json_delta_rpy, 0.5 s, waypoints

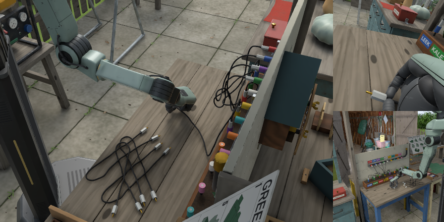R 511 -170 18, -8 28 -96, 95 31 2, 0, tips 22 43 128, 25 62 130, 8 53 76, -13 51 68. Base. Camera 163 -1175 980, 21 70 -68, 96 -29 0

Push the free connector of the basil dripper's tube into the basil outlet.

{"arm": {"position": {"x": 2.6, "y": -26.4, "z": 53.4}, "rotation": {"roll": -10.7, "pitch": -7.7, "yaw": 13.2}, "thumb": {"thumb_x": 2.5, "thumb_y": 18.5, "thumb_z": -10.0}, "index": {"index_x": 3.5, "index_y": -17.5, "index_z": -12.0}, "middle": {"middle_x": 0.0, "middle_y": -0.4, "middle_z": 0.2}, "ring": {"ring_x": 0.0, "ring_y": 1.0, "ring_z": -1.0}}, "base": {"forward": -0.1, "left": 0.0, "turn_left": 0.0}}
